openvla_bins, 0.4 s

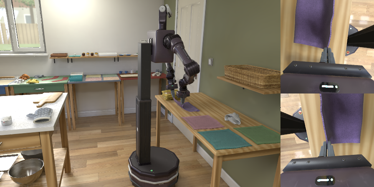R 385 89 1888, 4 89 45, 98 -13 16, 2. L 337 28 2102, 16 99 -5, -97 14 -20, 1. Base. Camera 676, 0 -96 -27

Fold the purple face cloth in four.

142 94 124 128 128 127 0 142 95 123 128 128 128 0 128 128 128
